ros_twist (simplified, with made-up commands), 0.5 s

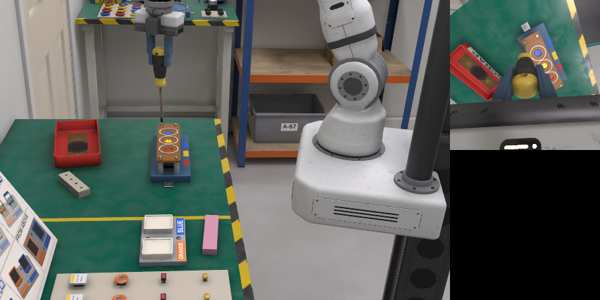R 536 -96 233, 0 0 -100, -99 15 0, 31. Base. Camera 135 1241 691, 15 -88 -45, -98 -19 4

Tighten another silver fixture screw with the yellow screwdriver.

twist: {linear: {x: -0.001, y: 0.000, z: -0.014}, angular: {x: 0.00, y: 0.00, z: 0.28}}
gripper: {position: 0.000}
cmd_vel: {linear: {x: 0.000, y: 0.000}, angular: {z: 0.000}}
